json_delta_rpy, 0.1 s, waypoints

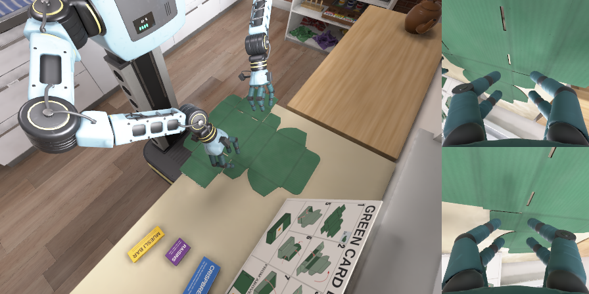R 492 -113 789, 40 22 -89, -28 95 11, 41, tips 19 -30 131, 19 27 131, -19 27 131, -19 -27 131. L 453 147 797, 44 -35 -83, 3 93 -37, 45, tips 19 31 131, 19 -31 131, -19 -31 131, -19 31 131. Base. Camera 718 -396 1443, -36 39 -85, 78 62 -5

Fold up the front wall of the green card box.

{"right": {"position": {"x": -7.6, "y": 34.8, "z": -4.1}, "rotation": {"roll": -4.3, "pitch": 3.4, "yaw": 9.4}, "grip": 0.29, "thumb": {"thumb_x": -0.1, "thumb_y": 3.7, "thumb_z": -0.3}, "index": {"index_x": 0.0, "index_y": -5.3, "index_z": -0.1}, "middle": {"middle_x": 0.0, "middle_y": -5.3, "middle_z": -0.1}, "ring": {"ring_x": 0.0, "ring_y": 5.3, "ring_z": -0.1}}, "left": {"position": {"x": -50.1, "y": -7.5, "z": 5.5}, "rotation": {"roll": -10.5, "pitch": 3.7, "yaw": 1.7}, "grip": 0.50, "thumb": {"thumb_x": -0.3, "thumb_y": 6.9, "thumb_z": 0.0}, "index": {"index_x": 0.0, "index_y": -6.4, "index_z": 0.0}, "middle": {"middle_x": 0.0, "middle_y": -6.4, "middle_z": 0.0}, "ring": {"ring_x": 0.0, "ring_y": 6.4, "ring_z": 0.0}}, "base": {"forward": 0.0, "left": 0.1, "turn_left": 0.0}}
